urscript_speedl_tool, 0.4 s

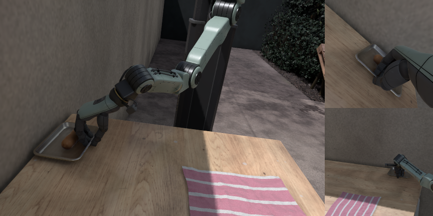R -184 457 662, -10 100 -1, -99 -10 -8, 3, tips 20 44 149, 27 68 150, 6 64 150, -16 60 145. Camera 480, 5 43 90, 99 -11 0

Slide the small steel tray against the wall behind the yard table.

speedl(in_tool([-0.001, 0.007, 0.000, 0.00, 0.00, -0.01]), a=5)
rq_move(255)
set_thumb([-0.003, 0.004, -0.002])
set_index([0.000, 0.000, 0.000])
set_middle([0.000, 0.000, 0.000])
set_ring([0.000, 0.000, 0.000])
